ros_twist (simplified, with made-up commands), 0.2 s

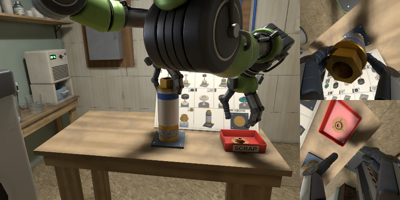R 448 -398 930, 0 0 -100, -76 -65 0, 59, tips 0 -39 145, 12 38 146, -12 38 146. L 533 -172 995, -14 -16 -98, 61 76 -21, 71, tips 0 44 145, 12 -44 147, -12 -43 147. Base. Camera -172 -237 1177, 94 18 -29, 17 -98 -4

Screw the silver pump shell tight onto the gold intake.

right_twist: {linear: {x: 0.000, y: 0.000, z: 0.000}, angular: {x: 0.00, y: 0.00, z: 0.00}}
right_gripper: {position: 0.060}
right_thumb: {thumb_x: 0.000, thumb_y: 0.000, thumb_z: 0.000}
right_index: {index_x: 0.000, index_y: 0.000, index_z: 0.000}
right_middle: {middle_x: 0.000, middle_y: 0.000, middle_z: 0.000}
left_twist: {linear: {x: 0.003, y: -0.002, z: 0.000}, angular: {x: 0.01, y: 0.01, z: -1.38}}
left_gripper: {position: 0.056}
left_thumb: {thumb_x: 0.000, thumb_y: 0.000, thumb_z: 0.000}
left_index: {index_x: 0.000, index_y: 0.000, index_z: 0.000}
left_middle: {middle_x: 0.000, middle_y: 0.000, middle_z: 0.000}
cmd_vel: {linear: {x: 0.000, y: 0.000}, angular: {z: 0.00}}
